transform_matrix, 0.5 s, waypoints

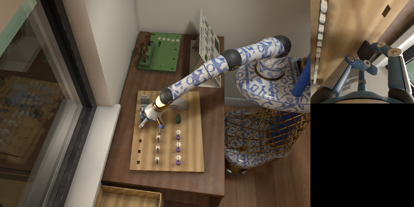R 705 344 52, 48 4 -87, 87 8 49, 47, tips 0 28 103, 29 16 147, -29 15 148. Base. Camera 490 1153 1299, 11 -60 -79, -99 -14 -4
matrix: -0.093 0.870 0.484 0.705 0.996 0.083 0.042 0.344 -0.004 0.486 -0.874 0.052; gripper: 0.047; thumb: 0.000 0.028 0.103; index: 0.029 0.016 0.147; middle: -0.029 0.015 0.148
base: 0.000 0.000 0.000

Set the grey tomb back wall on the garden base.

matrix: -0.094 0.870 0.483 0.706 0.996 0.084 0.043 0.337 -0.003 0.485 -0.874 0.090; gripper: 0.032; thumb: 0.000 0.028 0.102; index: 0.012 0.013 0.142; middle: -0.011 0.014 0.143
